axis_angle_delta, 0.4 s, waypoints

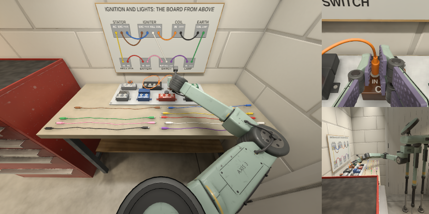R 902 -82 75, 91 0 -43, 0 -100 0, 11. Base. Head 0 43. Camera 238 0 442, 73 0 -68, 0 -100 0

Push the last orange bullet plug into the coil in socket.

position: 0.1 0.0 -1.6; rotation: 0.04 1.00 -0.04 0.9; gripper: 0.1
base: 0.0 0.0 0.0
